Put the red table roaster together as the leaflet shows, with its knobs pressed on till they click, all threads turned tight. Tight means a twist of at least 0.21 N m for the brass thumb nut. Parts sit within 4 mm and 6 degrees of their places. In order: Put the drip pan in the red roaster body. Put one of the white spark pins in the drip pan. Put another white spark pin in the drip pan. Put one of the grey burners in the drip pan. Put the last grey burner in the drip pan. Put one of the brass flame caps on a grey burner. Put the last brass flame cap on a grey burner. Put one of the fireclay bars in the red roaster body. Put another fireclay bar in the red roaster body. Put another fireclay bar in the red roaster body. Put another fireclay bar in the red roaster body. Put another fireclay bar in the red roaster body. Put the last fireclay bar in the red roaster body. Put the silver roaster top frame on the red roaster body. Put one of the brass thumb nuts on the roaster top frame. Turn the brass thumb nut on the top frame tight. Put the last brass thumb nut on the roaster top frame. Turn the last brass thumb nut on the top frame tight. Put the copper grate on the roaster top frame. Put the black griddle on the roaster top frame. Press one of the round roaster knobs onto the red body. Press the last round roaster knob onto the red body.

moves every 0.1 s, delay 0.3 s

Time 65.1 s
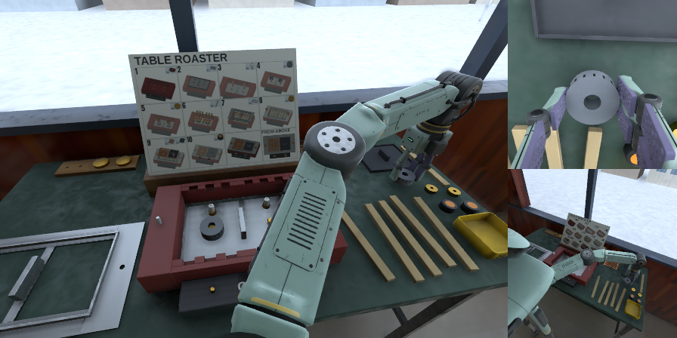C540 R608606371500600500599500515052e529556328

R436480493e434485500
R436482490e435486494
R437483486e437487489
R438485480e438489485
R440487476e440492481
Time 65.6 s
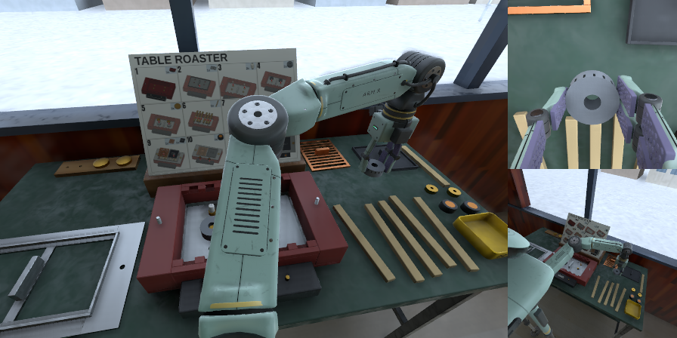C540 R579595369501600501599499515052e497547332

R440489472e441493477
R442491468e443495473
R443492464e444497468
R446494463e448501466
R447499463e449505463
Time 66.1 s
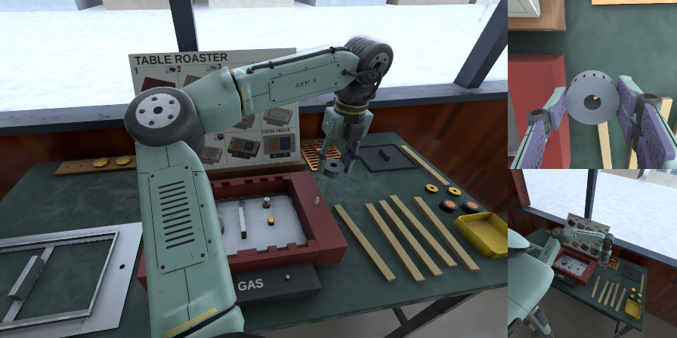C540 R547588358501600501599499515052e464541323

R448505463e451509461
R458515469499501500500e460515467
R470524478e471518476
R484530488e483517488
R495528496e492514498
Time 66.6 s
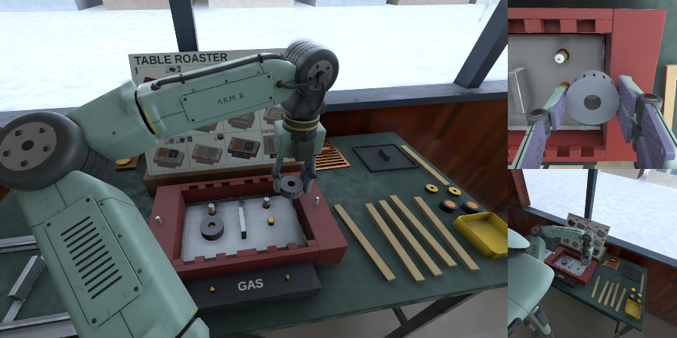C540 R517586339501600501599499515052e435543304

R499518499
hold
R500500500
hold
hold
